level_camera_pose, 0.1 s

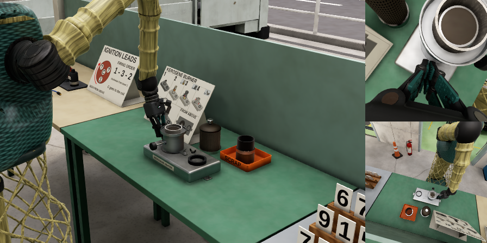R -96 814 1885, 25 95 -18, -61 1 -80, 2. Base. Camera 909, 0 37 93, 100 0 0
R476703721525595482439501420002 B500500500

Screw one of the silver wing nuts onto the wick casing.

R476704721525595482439501420000
